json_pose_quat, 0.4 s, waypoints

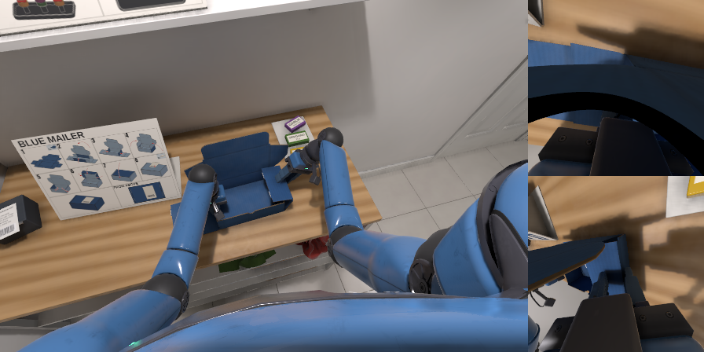R 523 -199 84, 4 58 -81, 5 -81 -58, 32. L 500 55 15, 0 0 -100, 4 -100 0, 6. Base. Camera 90 -17 861, 51 -13 -85, -25 -97 0
{"right": {"position": [0.523, -0.199, 0.084], "rotation": [0.305, -0.952, -0.016, -0.028], "gripper": 0.032}, "left": {"position": [0.500, 0.055, 0.015], "rotation": [0.001, -1.000, -0.019, -0.001], "gripper": 0.006}, "base": [0.000, 0.000, 0.000]}

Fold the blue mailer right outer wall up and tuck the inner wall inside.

{"right": {"position": [0.523, -0.168, 0.065], "rotation": [0.144, -0.982, -0.015, -0.120]}, "left": {"position": [0.500, 0.055, 0.002], "rotation": [0.002, -1.000, -0.019, 0.002], "gripper": 0.000}}
